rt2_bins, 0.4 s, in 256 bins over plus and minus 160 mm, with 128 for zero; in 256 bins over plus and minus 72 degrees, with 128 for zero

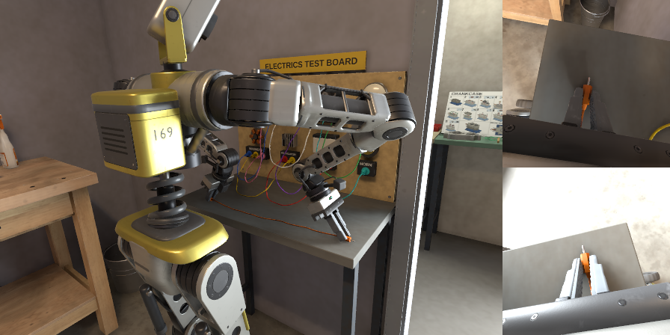R 324 -299 16, 1 -57 -82, -100 -1 0, 13. L 315 228 16, 5 57 -82, 100 -8 0, 13. Base. Camera -417 -600 461, 73 62 -29, 63 -77 -5

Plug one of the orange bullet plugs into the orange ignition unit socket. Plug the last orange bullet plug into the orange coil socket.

0 132 138 141 127 126 133 255 133 130 137 128 128 124 254 128 128 128
